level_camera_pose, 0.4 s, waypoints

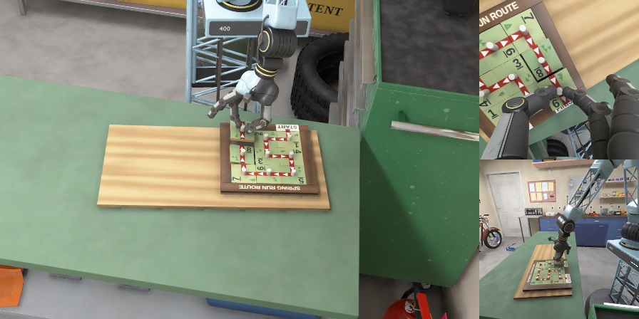R 104 1235 1296, -24 96 -15, -86 -13 50, 8, tips 0 -16 175, 30 95 176, 0 15 177, -30 96 176. Base. Camera 1320, 5 73 68, 100 -7 0
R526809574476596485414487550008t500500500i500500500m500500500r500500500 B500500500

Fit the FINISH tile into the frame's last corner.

R526811574477596485414487550000t500502499i500512494m500497499r500511495
